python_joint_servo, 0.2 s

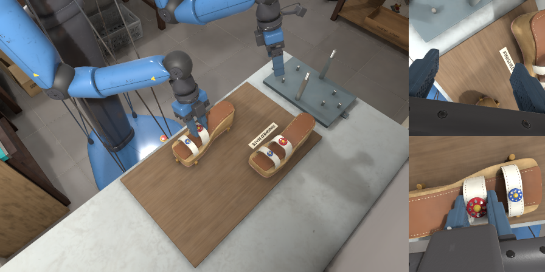R joints -37 2 103 -14 -92 46, 445 -8 90, 33 -6 -94, -19 -98 0, 27. L joints 8 9 114 0 -103 -149, 530 279 191, 34 5 -94, 60 -78 18, 94. Torso joints 747. Camera 725 -377 809, -30 43 -85, 81 58 1
right.servo_j([-0.646, 0.040, 1.805, -0.245, -1.612, 0.801])
right.gripper.move(0.027)
left.servo_j([0.140, 0.156, 1.990, 0.001, -1.797, -2.598])
left.gripper.move(0.094)
torso.move(0.747)

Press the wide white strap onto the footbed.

right.servo_j([-0.648, 0.042, 1.806, -0.246, -1.623, 0.799])
right.gripper.move(0.040)
left.servo_j([0.141, 0.157, 1.994, 0.001, -1.801, -2.598])
